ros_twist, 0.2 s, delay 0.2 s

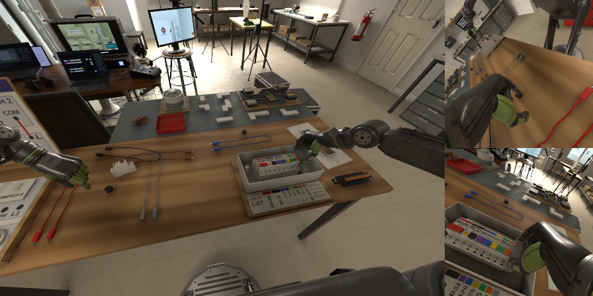R 453 -375 97, -2 29 -96, 100 4 -1, 25, tips 15 19 124, 15 73 125, 7 45 62, -10 42 56, -22 41 51. L 456 429 76, 0 1 -100, 25 97 1, 28, tips 15 -17 124, 15 -77 125, 6 -44 74, -10 -40 66, -21 -39 60. Camera 102 -13 561, 68 -11 -73, -16 -99 0

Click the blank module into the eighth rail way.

right_twist: {linear: {x: -0.001, y: 0.009, z: -0.042}, angular: {x: -0.08, y: -0.02, z: 0.00}}
right_gripper: {position: 0.010}
right_thumb: {thumb_x: 0.000, thumb_y: 0.000, thumb_z: 0.000}
right_index: {index_x: 0.000, index_y: 0.000, index_z: 0.000}
right_middle: {middle_x: 0.000, middle_y: 0.000, middle_z: 0.000}
right_ring: {ring_x: 0.000, ring_y: 0.000, ring_z: 0.000}
right_little: {little_x: 0.000, little_y: 0.000, little_z: 0.000}
left_twist: {linear: {x: 0.000, y: 0.000, z: 0.000}, angular: {x: 0.00, y: 0.00, z: 0.00}}
left_gripper: {position: 0.029}
left_thumb: {thumb_x: 0.000, thumb_y: 0.000, thumb_z: 0.000}
left_index: {index_x: 0.000, index_y: 0.000, index_z: 0.000}
left_middle: {middle_x: 0.000, middle_y: 0.000, middle_z: 0.000}
left_ring: {ring_x: 0.000, ring_y: 0.000, ring_z: 0.000}
left_little: {little_x: 0.000, little_y: 0.000, little_z: 0.000}
